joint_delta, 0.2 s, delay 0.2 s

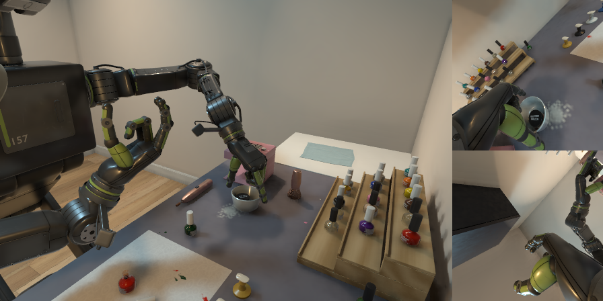R joints 68 31 -94 106 -104 -63 -13, 445 0 306, 1 0 100, 42 91 0, 70, tips 15 4 124, 24 89 125, 6 90 125, -10 40 66, -22 39 60. L joints 101 60 -110 107 64 -50 48, 530 260 47, 1 0 -100, -98 18 -1, 70, tips 15 11 123, 15 -105 124, 6 -43 74, -10 -40 66, -22 -39 60. Torso joints 265. Camera 803 -304 417, -48 79 -38, 85 52 2

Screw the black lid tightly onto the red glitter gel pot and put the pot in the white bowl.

R500500500500500500500501t500500500i500500500m500500500r500500499l500500500 L484499498498482512511498t500496501i500505500m500500500r500500499l500500500
